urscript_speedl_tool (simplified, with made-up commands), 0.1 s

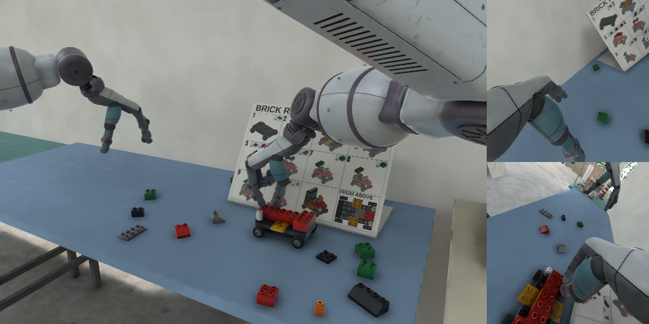R 57 379 842, 6 100 -2, -87 6 48, 8, tips 22 38 153, 24 76 155, 9 55 79. L -344 283 1049, -1 100 0, -64 -1 -77, 119, tips 21 14 152, 30 -130 154, 6 -130 154. Base. Camera 447, 0 31 95, 100 1 0

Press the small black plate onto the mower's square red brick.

right: speedl(in_tool([-0.001, -0.005, -0.092, 0.00, 0.00, 0.00]), a=5)
right: rq_move(240)
right: set_thumb([0.000, 0.000, 0.000])
right: set_index([0.000, 0.000, 0.000])
right: set_middle([-0.005, -0.003, 0.015])
left: speedl(in_tool([0.000, 0.000, 0.000, 0.00, 0.00, 0.00]), a=5)
left: rq_move(0)
left: set_thumb([0.000, 0.000, 0.000])
left: set_index([0.000, 0.000, 0.000])
left: set_middle([0.000, 0.000, 0.000])
set_base([0.000, 0.000, 0.00])
